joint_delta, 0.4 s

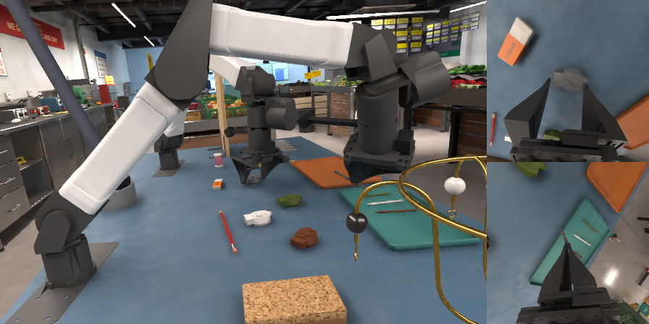R joints 6 46 55 63 68 44, 541 -155 78, 21 41 -89, 52 72 46, 3. L joints 41 35 83 65 90 -19, 345 73 19, -3 3 -100, 87 50 -1, 60. Camera 360 -707 274, -4 96 -26, 100 2 -8

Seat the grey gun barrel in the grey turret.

R500500500500500500497 L500500500500500500494
